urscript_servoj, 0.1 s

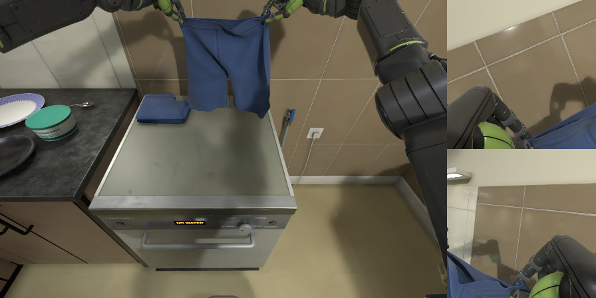R joints 98 14 -53 17 121 -59 -32, 740 -116 390, 19 75 -64, 76 30 58, 0, tips 14 38 123, 17 52 124, 7 45 63, -10 43 56, -22 42 51. L joints 117 29 -110 62 98 -21 32, 739 115 389, 49 -41 -77, -80 13 -59, 0, tips 15 -38 125, 17 -50 125, 6 -45 63, -10 -43 56, -22 -42 51. Torso joints 409. Base. Head 0 46. Camera 106 0 529, 69 0 -72, 0 -100 0
servoj([1.7050, 0.2521, -0.9252, 0.2960, 2.1155, -1.0264, -0.5505]) # right
rq_move(255) # right
set_thumb([0.014, 0.038, 0.123]) # right
set_index([0.017, 0.052, 0.124]) # right
set_middle([0.007, 0.045, 0.063]) # right
set_ring([-0.010, 0.043, 0.056]) # right
set_little([-0.022, 0.042, 0.051]) # right
servoj([2.0379, 0.4981, -1.9163, 1.0854, 1.7039, -0.3718, 0.5543]) # left
rq_move(255) # left
set_thumb([0.015, -0.038, 0.125]) # left
set_index([0.017, -0.050, 0.125]) # left
set_middle([0.006, -0.045, 0.063]) # left
set_ring([-0.010, -0.043, 0.056]) # left
set_little([-0.022, -0.042, 0.051]) # left
set_torso([0.409])
set_base([0.000, 0.000, 0.0000])
set_head([-0.0003, 0.8014])

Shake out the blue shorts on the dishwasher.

servoj([1.7050, 0.2529, -0.9268, 0.2964, 2.1140, -1.0251, -0.5484]) # right
set_thumb([0.020, 0.074, 0.104]) # right
set_index([0.024, 0.020, 0.104]) # right
set_ring([-0.010, 0.042, 0.056]) # right
set_little([-0.021, 0.041, 0.052]) # right
servoj([2.0366, 0.4973, -1.9153, 1.0821, 1.7050, -0.3720, 0.5522]) # left
set_thumb([0.021, -0.079, 0.102]) # left
set_index([0.025, -0.014, 0.101]) # left
set_little([-0.021, -0.041, 0.051]) # left
